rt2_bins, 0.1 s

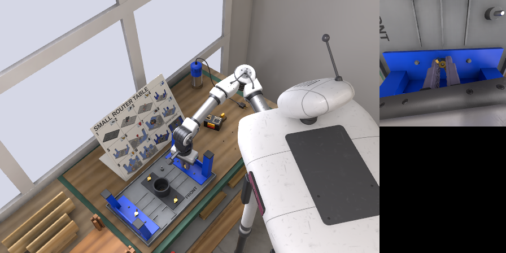R 392 366 45, 0 0 -100, 67 74 0, 13. Base. Camera -457 456 1392, 62 -9 -78, -19 -98 -4

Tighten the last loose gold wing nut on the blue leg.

0 128 128 128 128 128 128 185 128 128 128
